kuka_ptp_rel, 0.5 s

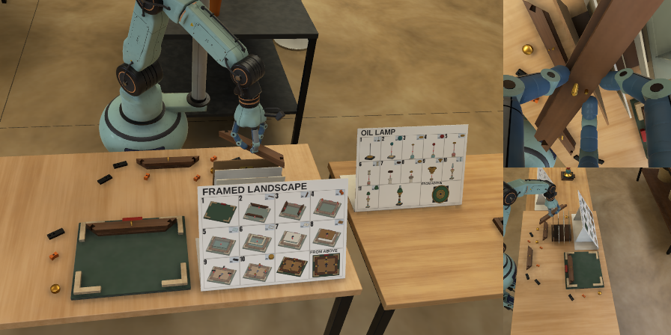R joints -43 10 101 -6 55 97, 350 329 226, 9 11 -99, 62 -78 -3, 30, tips 0 -28 146, 16 13 144, -16 13 144. Torso joints 266. Base. Camera 1522 48 1221, -72 18 -67, 17 98 8

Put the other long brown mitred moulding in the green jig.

PTP_REL {A1 19.23, A2 -1.06, A3 1.38, A4 6.62, A5 -1.31, A6 -35.99}
GRIP(15.5)
